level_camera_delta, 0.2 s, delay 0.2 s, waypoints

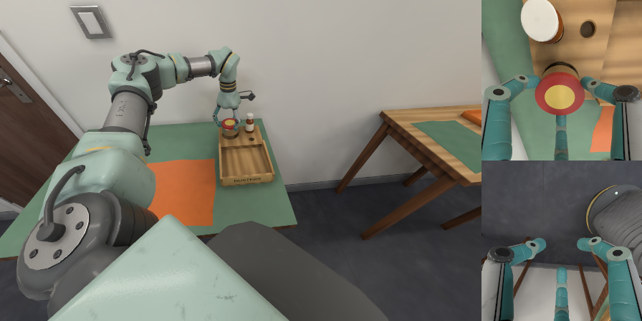R 529 304 -77, 0 100 0, -95 0 31, 54, tips 0 -35 146, 30 17 147, -30 17 147. L -47 431 617, 0 100 0, 59 0 -81, 69, tips 0 40 146, 38 -22 146, -37 -23 146. Base. Head 37 47. Camera 519, 0 73 68, 100 0 0

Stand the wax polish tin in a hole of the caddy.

R500500500500499500499t500499500i499500500m500499500 L500530498500500500485t500488497i480509495m520508496 B500500500 E497500
